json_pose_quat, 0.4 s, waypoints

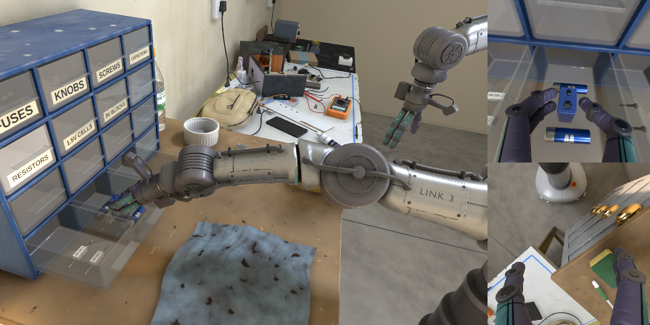R 273 44 149, 0 0 -100, 0 100 0, 83, tips 0 -50 96, 8 49 97, -8 49 97. L 507 534 55, 67 47 -57, 57 -82 0, 21, tips 0 16 96, 8 -17 97, -8 -17 97. Camera 60 675 446, 60 -57 -56, -64 -76 9
{"right": {"position": [0.273, 0.044, 0.149], "rotation": [0.001, 0.000, 1.000, 0.000], "gripper": 0.083, "thumb": [0.000, -0.050, 0.096], "index": [0.008, 0.049, 0.097], "middle": [-0.008, 0.049, 0.097]}, "left": {"position": [0.507, 0.534, 0.055], "rotation": [0.138, -0.847, -0.265, -0.440], "gripper": 0.021, "thumb": [0.000, 0.016, 0.096], "index": [0.008, -0.017, 0.097], "middle": [-0.008, -0.017, 0.097]}}

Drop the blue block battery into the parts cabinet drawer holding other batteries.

{"right": {"position": [0.273, 0.044, 0.150]}, "left": {"position": [0.505, 0.533, 0.063], "gripper": 0.023, "thumb": [0.000, 0.017, 0.096], "index": [0.008, -0.018, 0.097], "middle": [-0.008, -0.018, 0.097]}}
